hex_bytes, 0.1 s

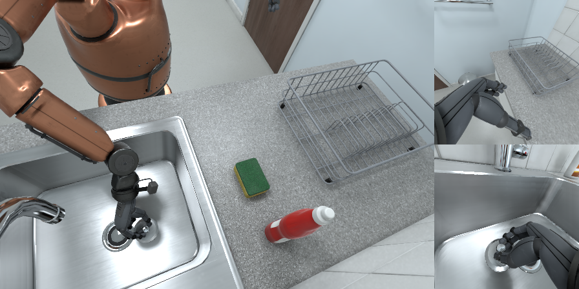R -110 663 87, 54 81 -21, -53 13 -83, 15, tips 13 25 105, 20 53 105, 5 51 105, -8 35 51. L 179 329 648, -1 66 -75, -87 -37 -32, 81, tips 13 10 103, 18 -89 104, 3 -89 105, -11 -90 102. Camera 738, 12 87 48, 99 -14 0

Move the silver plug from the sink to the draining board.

80C7F57E3800800800FE87EC806802800800800800800800800800800800800800800800800000800800800800800800800800800800800800
